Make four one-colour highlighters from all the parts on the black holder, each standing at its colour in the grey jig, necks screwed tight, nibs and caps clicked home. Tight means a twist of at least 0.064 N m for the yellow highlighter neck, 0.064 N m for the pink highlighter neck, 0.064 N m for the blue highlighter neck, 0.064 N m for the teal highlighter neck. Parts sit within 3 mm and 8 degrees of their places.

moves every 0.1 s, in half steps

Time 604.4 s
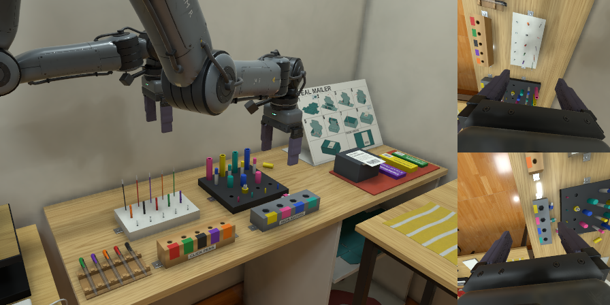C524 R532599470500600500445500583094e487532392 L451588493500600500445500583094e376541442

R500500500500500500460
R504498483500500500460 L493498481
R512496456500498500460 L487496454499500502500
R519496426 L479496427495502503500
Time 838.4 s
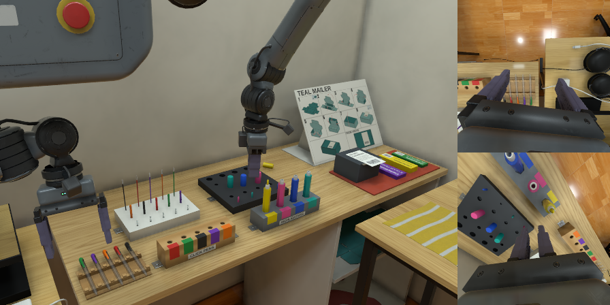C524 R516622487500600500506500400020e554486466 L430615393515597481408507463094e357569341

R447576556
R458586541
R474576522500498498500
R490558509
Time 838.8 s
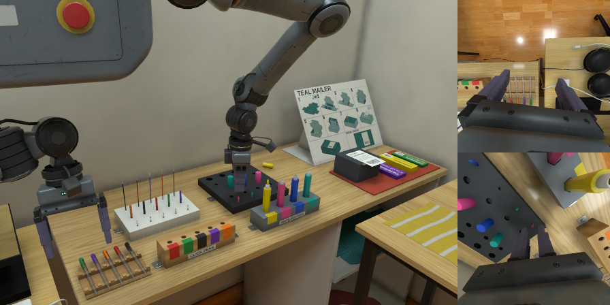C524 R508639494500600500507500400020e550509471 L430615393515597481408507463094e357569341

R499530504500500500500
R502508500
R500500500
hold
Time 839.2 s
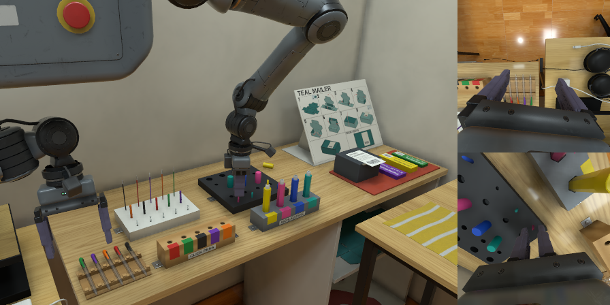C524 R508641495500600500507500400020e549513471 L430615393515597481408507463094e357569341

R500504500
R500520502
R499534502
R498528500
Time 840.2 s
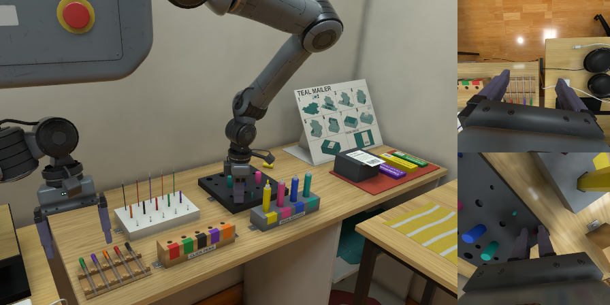C524 R508647495500600500507500400020e547518471 L430615393515597481408507463094e357569341

hold
hold
hold
hold
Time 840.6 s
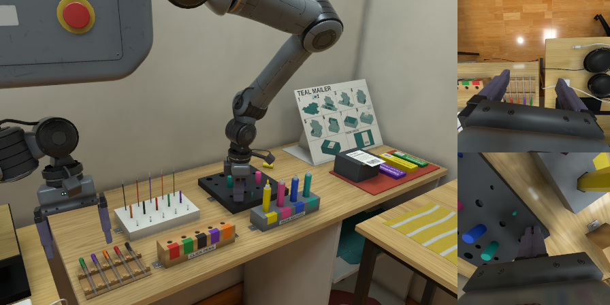C524 R508647495500600500507500400004e547518471 L430615393515597481408507463094e357569341

hold
hold
hold
R500470500
R503438497
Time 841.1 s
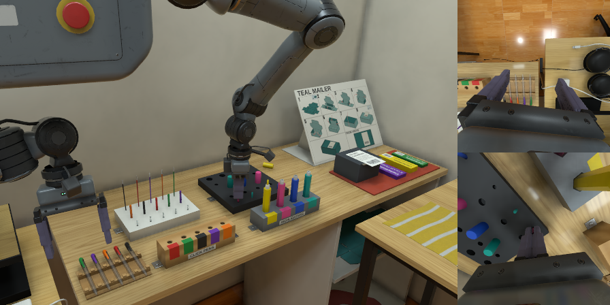C524 R508642495500600500507500400004e548516471 L430615393515597481408507463094e357569341

R522424491
R543426484
R561432473
R575436468500502500500
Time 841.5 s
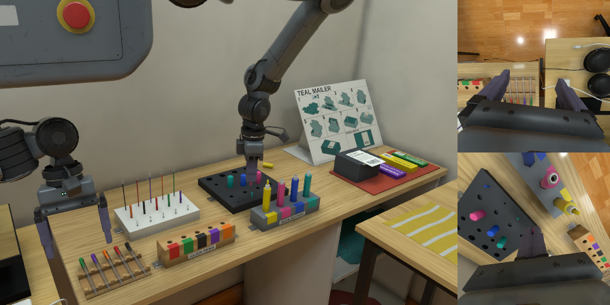C524 R516628491500600500507500400004e553497469 L430615393515597481408507463094e357569341

R579438467
R579444467
R571464469
R560486474
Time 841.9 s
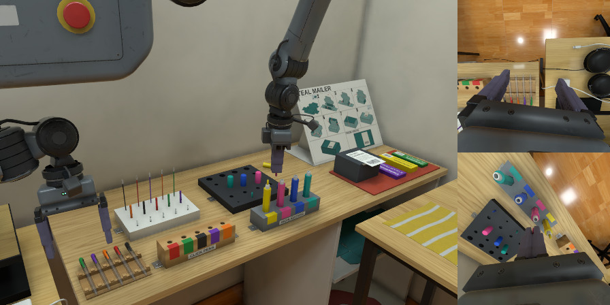C524 R535617484500600500506500400004e553477465 L430615393515597481408507463094e357569341

R534504486
R511510495
R500508500500500500500
R500504500
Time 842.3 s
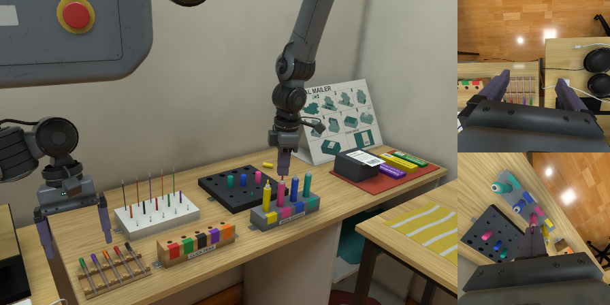C524 R538618482500600500506500400004e553476465 L430615393515597481408507463094e357569341

hold
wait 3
R499502502
R499508502
R500510502
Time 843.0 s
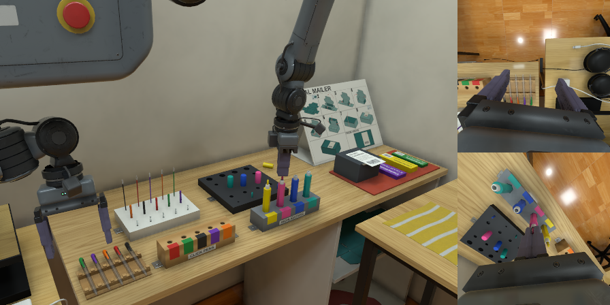C524 R538619483500600500506500400004e553477465 L430615393515597481408507463094e357569341

R500512500
R500512500
R500510500
R502506500
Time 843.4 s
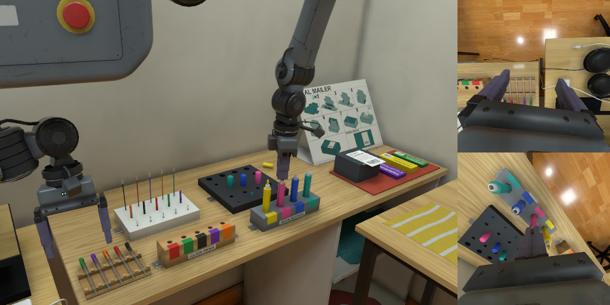C524 R538621483500600500506500400004e553479466 L430615393515597481408507463094e357569341

hold
hold
hold
R500504500
R500508500
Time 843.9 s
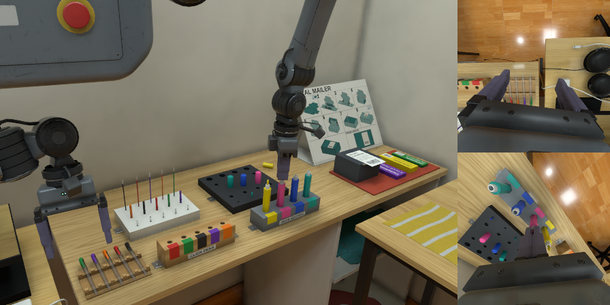C524 R538622483500600500506500400004e553480466 L430615393515597481408507463094e357569341

R500510500
R500512498
hold
R498510499
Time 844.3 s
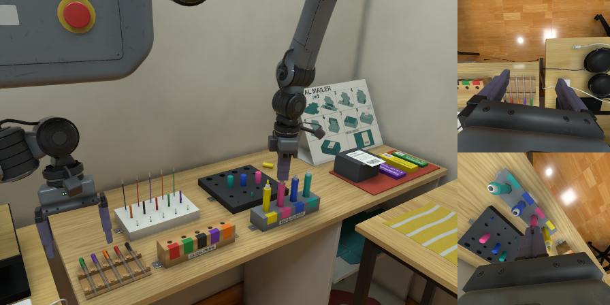C524 R538622483500600500506500400004e553480466 L430615394515597481408507463094e357569341

hold
hold
R498504499
R498500499500500502513
hold
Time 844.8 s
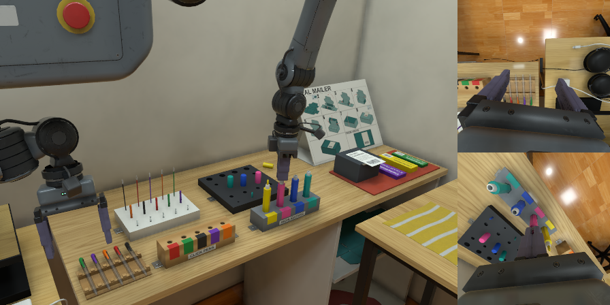C524 R538622483500600500506500400004e553480466 L430615393515597481408507463094e357569341

R500498500500500500500
hold
hold
hold
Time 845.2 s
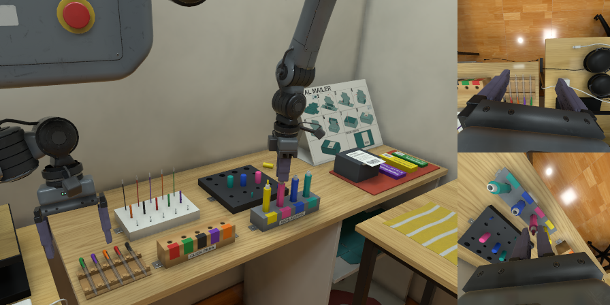C524 R538622483500600500506500400017e553480466 L430615393515597481408507463094e357569341

hold
hold
hold
hold
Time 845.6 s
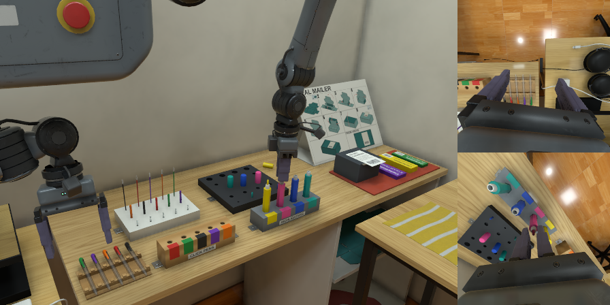C524 R538622483500600500506500400017e553480466 L430615393515597481408507463094e357569341

R500468500500500500516
R497442507e496448482
R493470539
R481516568
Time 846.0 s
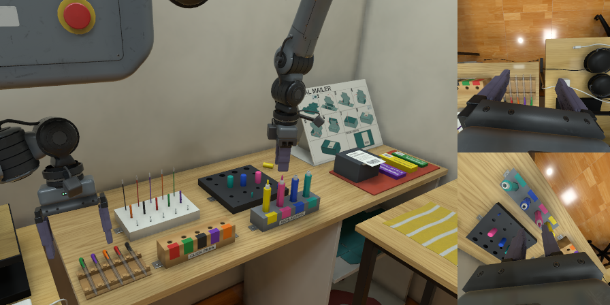C524 R536615488500600500506500400033e553474464 L430615393515597481408507463094e357569341

R473540587
R473548593
R473550593
R473548593
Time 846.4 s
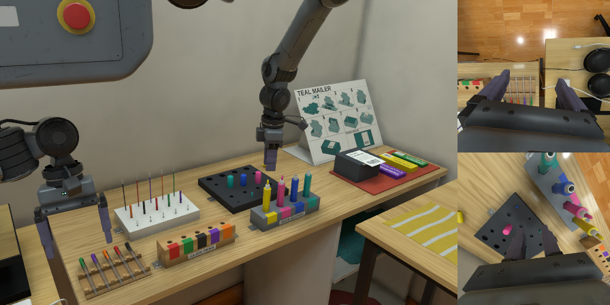C524 R530626509499600500506500400033e553493468 L430615393515597481408507463094e357569341

R473548593
R476546590500498498500
R479540569
R486530544
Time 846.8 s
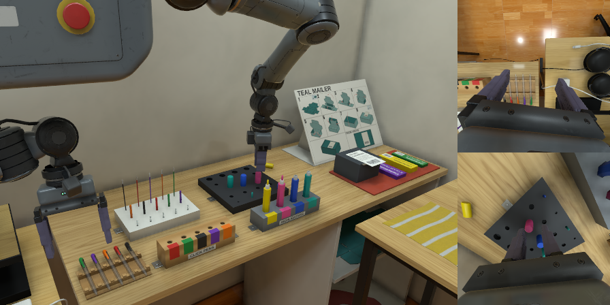C524 R525635526500600499507499400033e547515474 L430615394515597481408507463094e357569341

R495516522
hold
hold
hold
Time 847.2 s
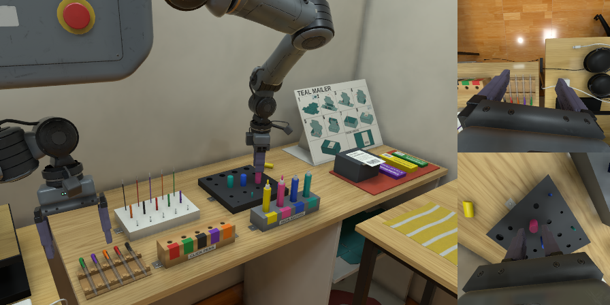C524 R525636527500600500507500400033e545518475 L430615393515597481408507463094e357569341

R500518500
R502536500500502502500
R500542498
R500538500502500500500
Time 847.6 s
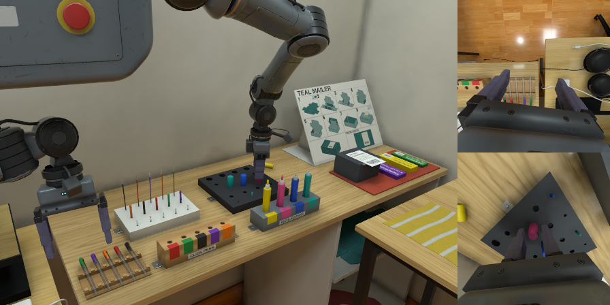C524 R525644527499600500506500400033e543522476 L430615393515597481408507463094e357569341

R500526502
R500512500
hold
hold
R500500500500500500467
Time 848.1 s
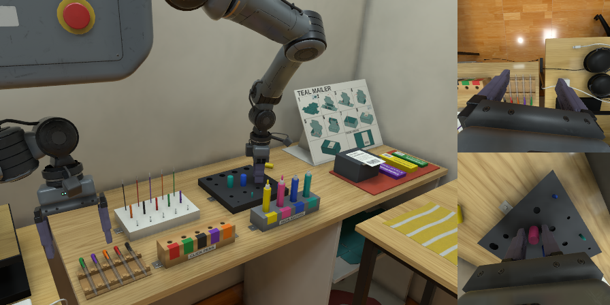C524 R525646527500600501506501400033e541525476 L430615393515597481408507463094e357569341

hold
hold
hold
hold
hold
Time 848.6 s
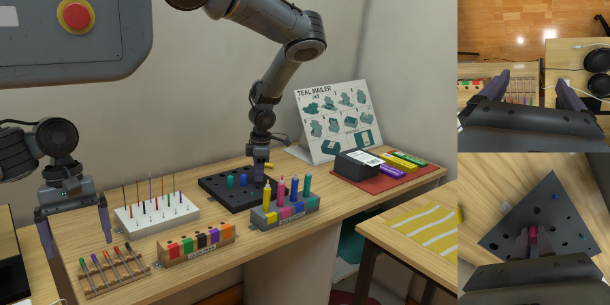C524 R525646527500600500506500400019e541525476 L430615393515597481408507463094e357569341

hold
hold
R500496500
R501490496
R509474475
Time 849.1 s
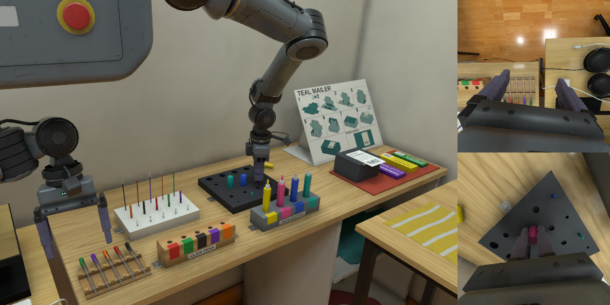C524 R525645527500600501506501400019e542524476 L430615393515597481408507463094e357569341

R517456449
R524446427
R523440414498500500500
R524440410
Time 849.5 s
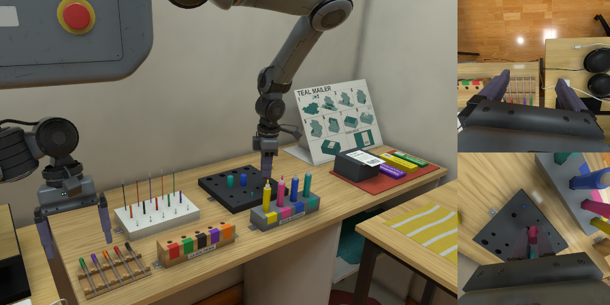C524 R530632510500600500506500400019e551506471 L430615393515597481408507463094e357569341

R524440412
R524440412
R525442414
R524448418e496416482
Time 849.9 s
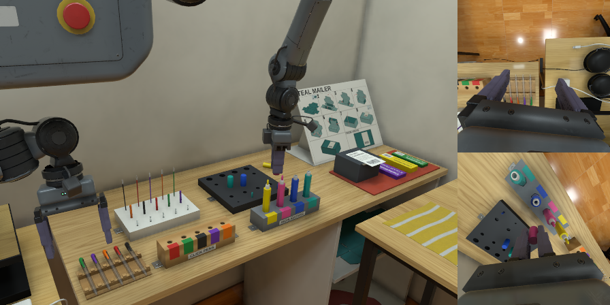C524 R535621493500600500506500400019e553482467 L430615393515597481408507463094e357569341

R520460429
R513492458
R505522485
R500522498
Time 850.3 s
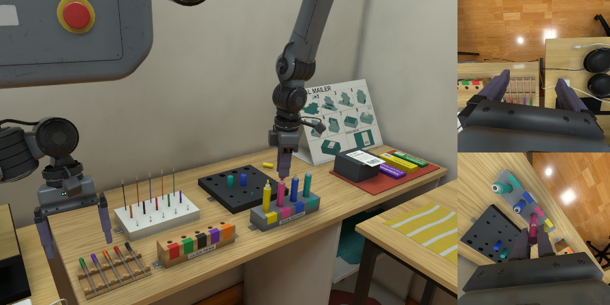C524 R538619483500600500506500400019e552476466 L430615393515597481408507463094e357569341

hold
hold
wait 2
R500502500
R500504502
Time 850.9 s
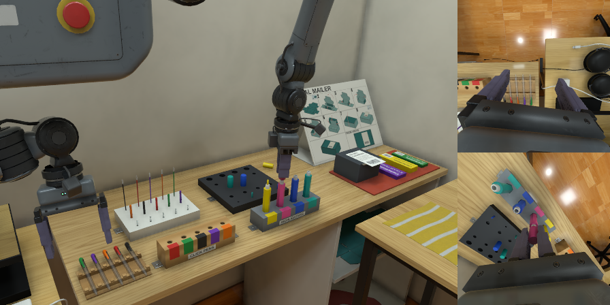C524 R538619483500600500506500400019e552477466 L430615393515597481408507463094e357569341

R500508500
R500510500
R500512500
R500510500
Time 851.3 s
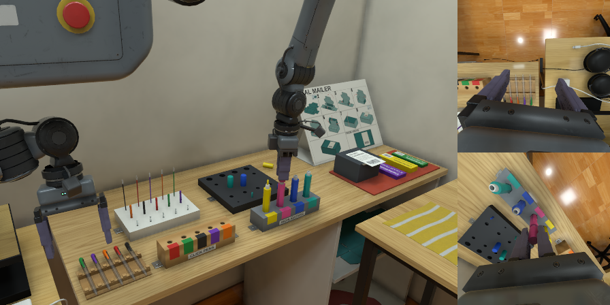C524 R538621483500600500506500400019e553479466 L430615393515597481408507463094e357569341

R500510500
R500510500
hold
R500500500
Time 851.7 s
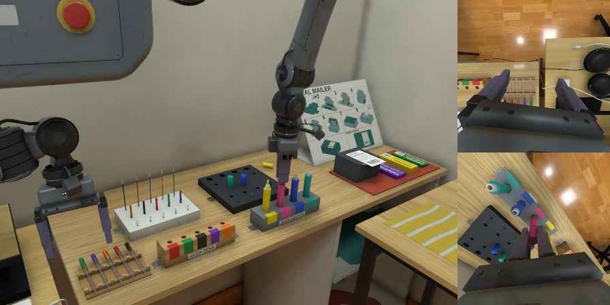C524 R538623483500600500506500400019e553481466 L430615393515597481408507463094e357569341

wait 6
R500506500
R500512500
R500516500
R498518499
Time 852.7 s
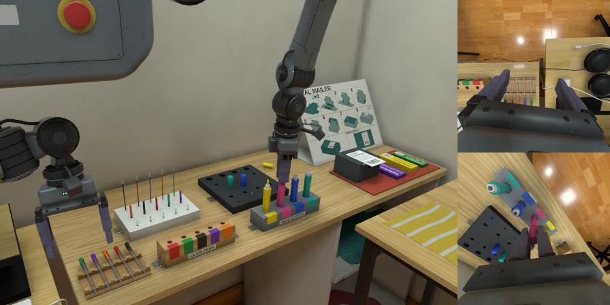C524 R538623483500600500506500400019e553481466 L430615394515597481408507463094e357569341

R498518499
hold
hold
R498508499
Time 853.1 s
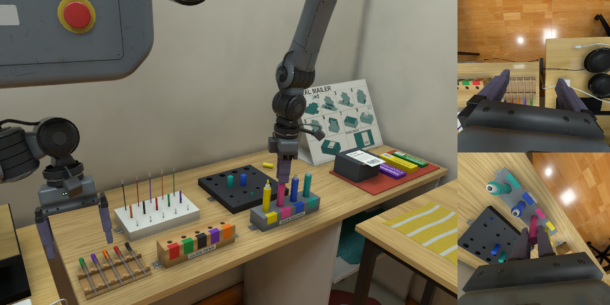C524 R538623483500600500506500400019e553481466 L430615394515597481408507463094e357569341

R498502499500500500513
R498500499
hold
hold
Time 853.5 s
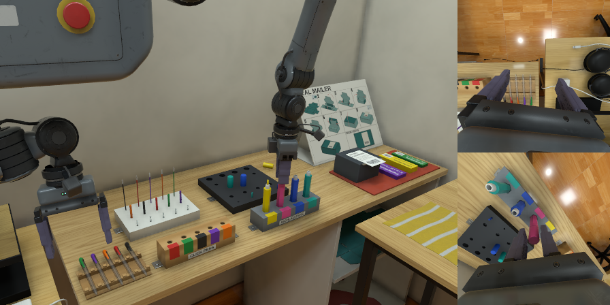C524 R538623483500600500506500400032e553481466 L430615393515597481408507463094e357569341

hold
hold
hold
hold
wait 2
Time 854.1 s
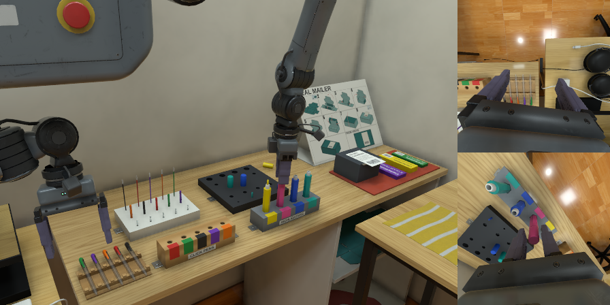C524 R538623483500600500506500400032e553481466 L430615393515597481408507463094e357569341

R500470500500500500488
R501444506
R505454530
R504484550
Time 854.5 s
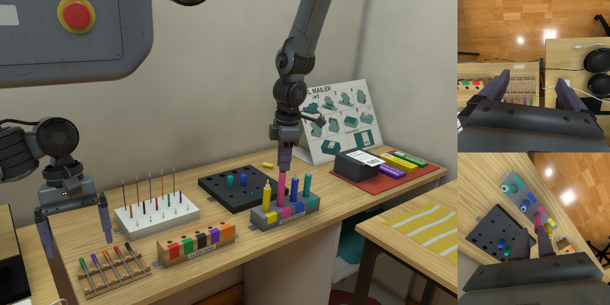C524 R538615485500600500506500400020e552474465 L430615393515597481408507463094e357569341

R503522565
R505554573
R505570573
R505572573502500500500
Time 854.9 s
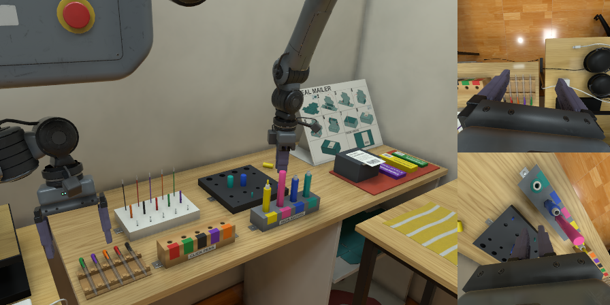C524 R539626503500600499506499400020e553488468 L430615393515597481408507463094e357569341

R504570571
R505566567
R506554550
R503538532
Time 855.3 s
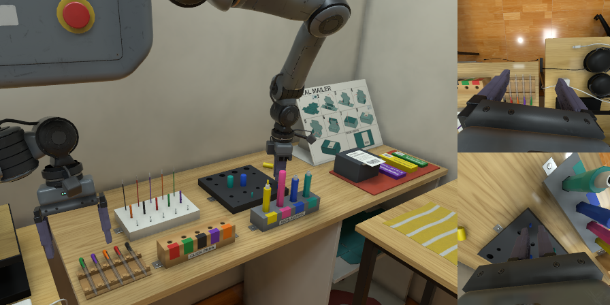C524 R540639515500600500506500400020e550509470 L430615394515597481408507463094e357569341

R502518516
hold
R500500500
hold
R500504500
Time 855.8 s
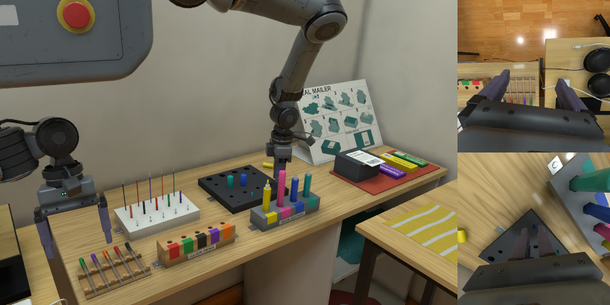C524 R540641517500600500506500400020e549512471 L430615393515597481408507463094e357569341

R500522500
R500538498
R500530498
R500514500
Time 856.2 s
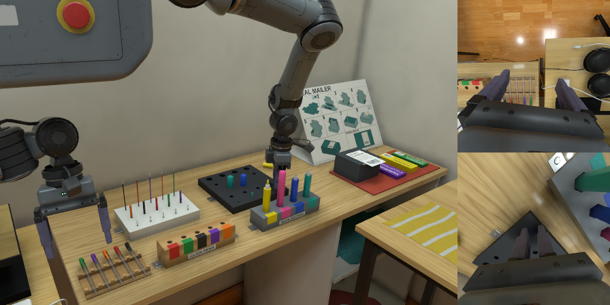C524 R540647516500600500506500400020e547518471 L430615393515597481408507463094e357569341

R502504501
hold
R500500500
R500500500500500500480
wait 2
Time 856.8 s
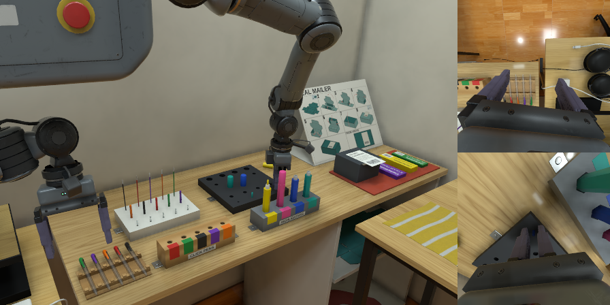C524 R541647517500600500506500400020e547518471 L430615393515597481408507463094e357569341

hold
hold
hold
hold
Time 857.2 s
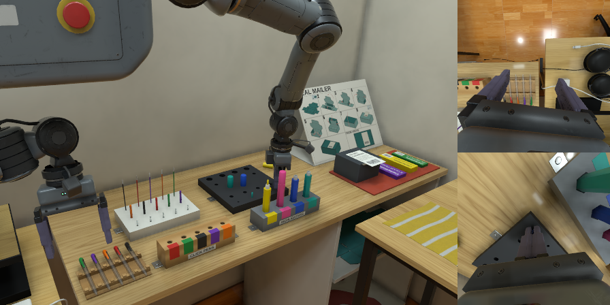C524 R540647517500600500506500400004e547518471 L430615393515597481408507463094e357569341

hold
hold
hold
R500468500
R501438498
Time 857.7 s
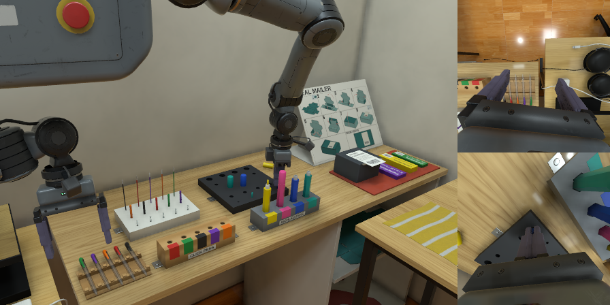C524 R540645516500600500506500400004e548516471 L430615393515597481408507463094e357569341

R508426484
R510428465
R516430445
R519436434
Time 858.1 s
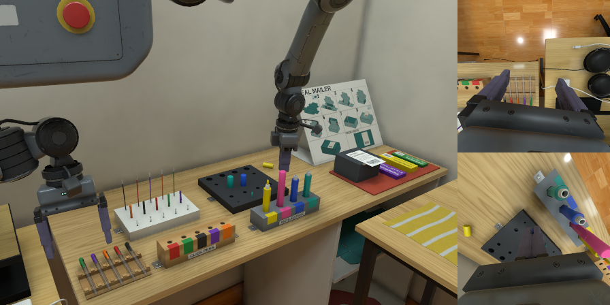C524 R543627507500600501506500400004e553496469 L430615393515597481408507463094e357569341

R522438427
R522442427498500500500
R520462436
R516486447
